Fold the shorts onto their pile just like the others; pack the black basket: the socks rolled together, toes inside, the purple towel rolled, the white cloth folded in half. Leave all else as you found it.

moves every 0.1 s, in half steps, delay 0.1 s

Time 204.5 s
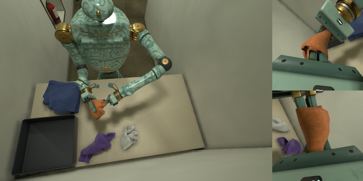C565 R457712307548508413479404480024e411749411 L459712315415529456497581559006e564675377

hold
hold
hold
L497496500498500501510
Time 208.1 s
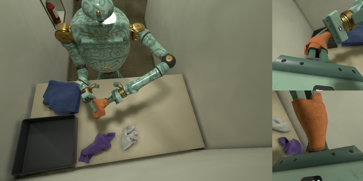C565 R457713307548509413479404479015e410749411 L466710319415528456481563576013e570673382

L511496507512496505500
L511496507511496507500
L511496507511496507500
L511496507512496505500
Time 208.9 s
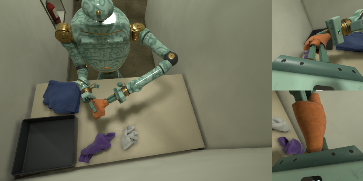C565 R457713307548509413479404479015e410749411 L470709321414527456472546584013e573671385

hold
hold
hold
L500500500
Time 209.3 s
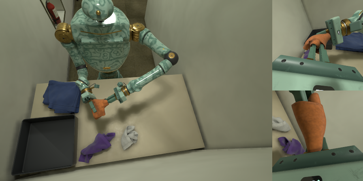C565 R457713307548509413479404479015e410749411 L470709321415528456472546584013e574670385

hold
L509496505
L519492510
L524492514
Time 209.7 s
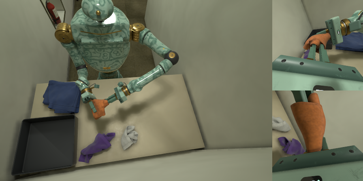C565 R457713307548509413479404479015e410749411 L472708322415528456472546584013e575669386

L526492515
L534488519
L543484524
L547484526
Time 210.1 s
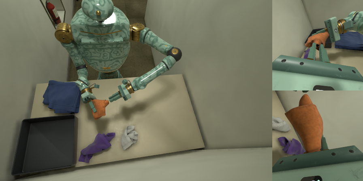C565 R457713307548509413479404479015e410749411 L480706326415528456472546584013e580665393

L546484524
L527490514
hold
L498500501500500500500
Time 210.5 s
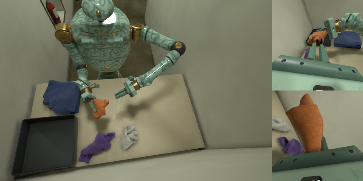C565 R457713307548509413480404479015e410749411 L486703329415528456472546584013e584662398

hold
hold
hold
hold
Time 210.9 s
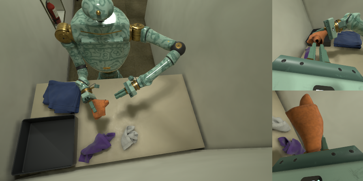C565 R457713307548509413480404479015e410749411 L486703329415528456472546584013e584662398

hold
hold
hold
hold
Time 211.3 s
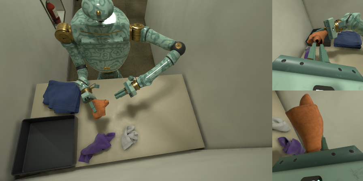C565 R457713307548509413480404479015e410749411 L486703329415528456472546584013e584662398

hold
hold
L497496503503500503500
L490492503508500509500
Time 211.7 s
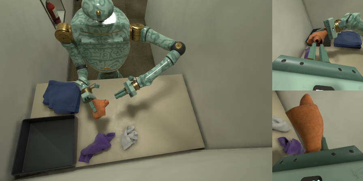C565 R457713307548509413480404479015e410749411 L486703329414528456472546584013e584662398

L481486505516502516500
L475480508522502523500
L468472511529502528500
L463464512535502536500
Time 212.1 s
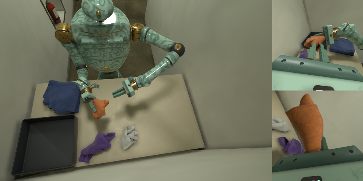C565 R457713307548509413480404479015e410749411 L482700330411521460467530590013e583663397

L459454510543504545500
L460446508548506551500e484518477
L460436505556508558500e484520477
L464426501559508562500e480528475
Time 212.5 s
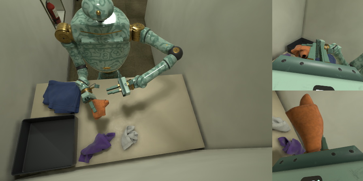C565 R457713307548509413479404479015e410749411 L472688332405497468469479593013e579668391

L472418494563510570500e480534475
L483412486568512576500e481538477
L497412474572514584500e478542477
L515412462574516589500e472546476
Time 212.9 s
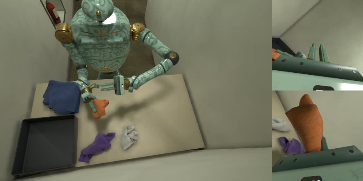C565 R457713307548509413480404479015e410749411 L467672330412467466497433574013e576673387

L532422450574518592500e472550479
L550436438574518599500e472554482
L564458427573516604500e468556483
L577482418571514608500e463558484
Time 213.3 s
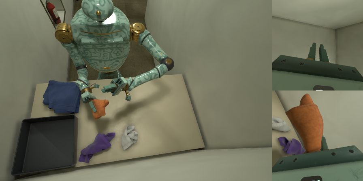C565 R457713307548509413479404479015e410749411 L477656316447435445566428522013e569685382

L586510416569510609500e465560490
L593542418568506610500e465562492
L593572424565502613500e463562497
L587600433560496611500e463562499
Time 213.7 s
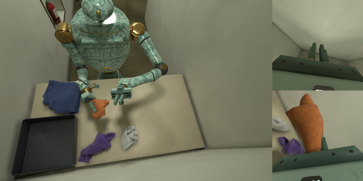C565 R457713307548509413480404479015e410749411 L494661300489443419599486496013e564694381

L576622450558492605500e464558504
L564638468557486601500e465558508
L554648484554482600500e463558512
L544652500551476596500e463556515
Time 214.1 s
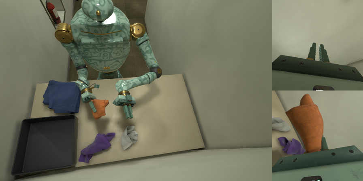C565 R457713307548509413479404479015e410749411 L510688290525489404579560513013e557707381

L539648512548470595500e464554516
L535644523545464595500e465552521
L530636533541460593500e468550524
L523626541537456589500e470548527
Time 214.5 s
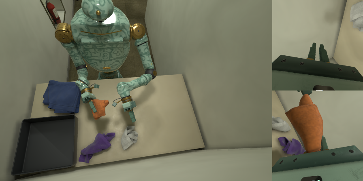C565 R457713307548509413479404479015e410749411 L518720294535542416517585550013e550719385

L517614546535456580500e472544526
L508598548533458569500e476536525
L503584547529462557500e479530522
L499566543524468545500e482524520
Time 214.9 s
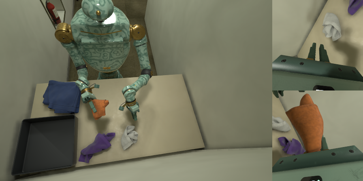C565 R457713307548509413480404479015e410749411 L521743304523578441454562564013e544728391

L498552535521474537500e486520517
L497538528517480527500e489514512
L497526521512486518500
L498512510
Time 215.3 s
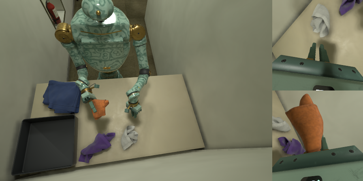C565 R457713307548509413480404479015e410749411 L520754311511589456430538560013e541733395

L500504503503498503500
hold
hold
hold
